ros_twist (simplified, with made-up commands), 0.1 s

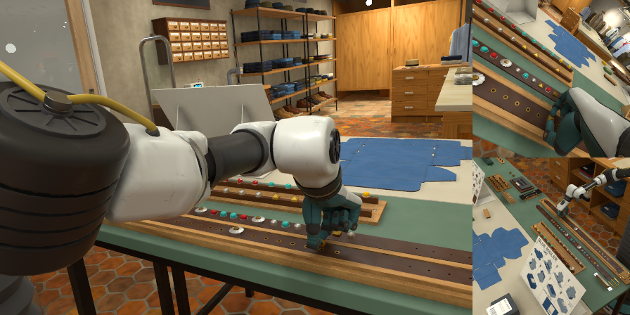R 411 -517 28, -4 6 -100, 100 -4 -4, 2, tips 18 34 106, 19 58 108, 6 44 63, -10 42 56, -22 42 51. Base. Camera -107 -703 343, 81 53 -27, 52 -85 -10

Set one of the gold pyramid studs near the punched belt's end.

twist: {linear: {x: 0.001, y: -0.001, z: -0.012}, angular: {x: 0.00, y: 0.00, z: 0.00}}
gripper: {position: 0.000}
thumb: {thumb_x: 0.000, thumb_y: 0.000, thumb_z: 0.000}
index: {index_x: 0.000, index_y: 0.000, index_z: 0.000}
middle: {middle_x: 0.000, middle_y: 0.000, middle_z: 0.000}
ring: {ring_x: 0.000, ring_y: 0.000, ring_z: 0.000}
little: {little_x: 0.000, little_y: 0.000, little_z: 0.000}
cmd_vel: {linear: {x: 0.000, y: 0.000}, angular: {z: 0.00}}
